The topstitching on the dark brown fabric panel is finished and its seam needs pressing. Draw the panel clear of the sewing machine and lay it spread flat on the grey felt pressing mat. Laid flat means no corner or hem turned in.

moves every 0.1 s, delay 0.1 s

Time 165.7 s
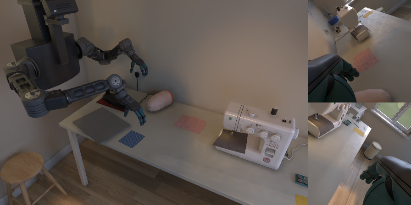C533 R474673478501600500587500451096t515488623i521606624m504606625r487607622e372629444 L470671613500600500412500548096t515512623i521394624m504394625r487393622e395669680

hold
B500500498
B500502491
B500504482
B500505473
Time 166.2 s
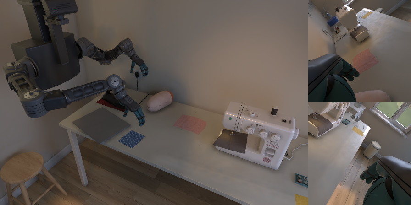C533 R473673476501600500587500450096t515488623i521606624m504606625r487607622e371629444 L471671611500600500413500549096t515512623i521394624m504394625r487393622e396669680

B500507465
B499509457
B499511449
B499512441
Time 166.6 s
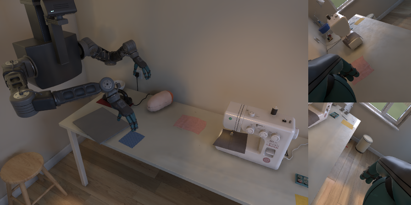C533 R462673463501600500579500439096t515488623i521606624m504606625r487607622e356629445 L477671597500600501420500560096t515512623i521394624m504394625r487393622e413669675

B498513435
B497515429
B496516425
B495517421
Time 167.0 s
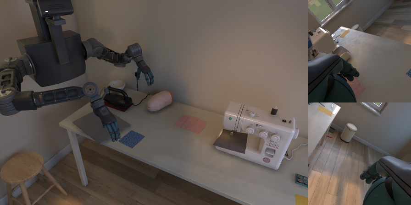C533 R441673447501600500566500425096t515488623i521606624m504606625r487607622e334629450 L483671575500600501434500575096t515512623i521394624m504394625r487393622e436669664

B493517418
B492518416
B491518415
B490517415
